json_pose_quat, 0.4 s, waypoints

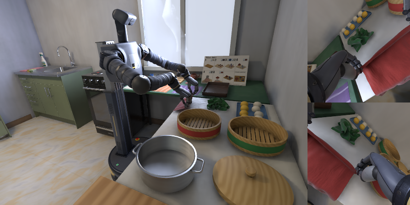R 501 -41 60, -2 -1 -100, 100 9 -2, 0, tips 13 49 120, 20 56 125, 4 54 124, -12 51 122, -28 52 109. L 511 192 60, -3 0 -100, -98 19 3, 0, tips 17 -44 122, 20 -59 126, 4 -55 125, -13 -51 122, -28 -53 109. Base. Camera 708 -1027 521, -38 84 -39, 92 38 -8
{"right": {"position": [0.501, -0.041, 0.060], "rotation": [0.004, -0.674, -0.739, 0.008], "gripper": 0.000, "thumb": [0.013, 0.049, 0.120], "index": [0.020, 0.056, 0.125], "middle": [0.004, 0.054, 0.124], "ring": [-0.012, 0.051, 0.122], "little": [-0.028, 0.052, 0.109]}, "left": {"position": [0.511, 0.192, 0.060], "rotation": [0.009, 0.638, -0.770, -0.009], "gripper": 0.000, "thumb": [0.017, -0.044, 0.122], "index": [0.020, -0.059, 0.126], "middle": [0.004, -0.055, 0.125], "ring": [-0.013, -0.051, 0.122], "little": [-0.028, -0.053, 0.109]}, "base": [0.000, 0.000, 0.000]}

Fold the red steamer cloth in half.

{"right": {"position": [0.546, -0.044, 0.060], "rotation": [0.002, -0.674, -0.739, 0.005], "thumb": [0.019, 0.068, 0.110], "index": [0.020, 0.040, 0.119], "middle": [0.004, 0.050, 0.122]}, "left": {"position": [0.556, 0.189, 0.060], "rotation": [0.005, 0.639, -0.769, -0.005], "thumb": [0.019, -0.068, 0.110], "index": [0.020, -0.042, 0.118], "middle": [0.004, -0.048, 0.121], "ring": [-0.013, -0.052, 0.122]}, "base": [0.000, 0.000, -0.001]}
